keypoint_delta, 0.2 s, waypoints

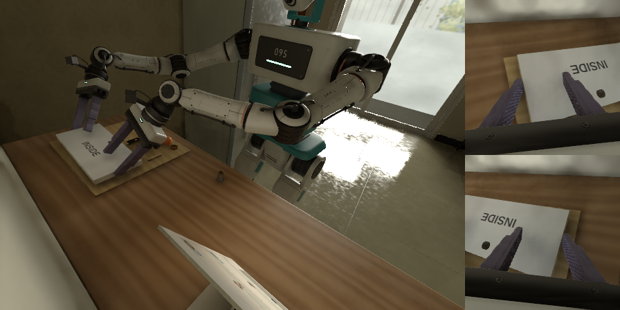R -471 384 636, -9 74 -66, -82 32 47, 73. L -294 388 481, -63 74 -22, -62 -32 72, 73. Base. Camera 438, 6 57 82, 99 -11 0

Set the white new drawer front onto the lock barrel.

R506489492504493499512497491 L497485510498493505487497510 B500500500
